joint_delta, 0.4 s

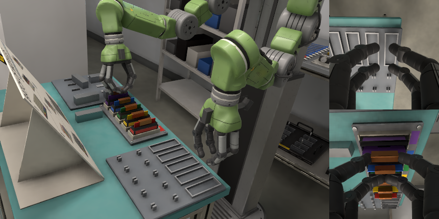R joints -5 -12 60 62 148 137 -40, 495 -82 79, 0 32 -95, -100 0 0, 35, tips 18 -24 146, 18 27 146, -18 8 141, -18 -7 141. L joints 19 -14 60 71 111 159 0, 453 328 96, 0 0 -100, 2 100 0, 13, tips 19 14 146, 18 -15 146, -18 -15 146, -18 15 146. Torso joints 791. Base. Camera 890 718 542, -51 -70 -51, -84 54 10

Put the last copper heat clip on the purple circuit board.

R500500498500503498501507t500496500i500503500m500506501r500494501 L500500500500500500500501t500500500i500500500m500499500r500500500 B500500500
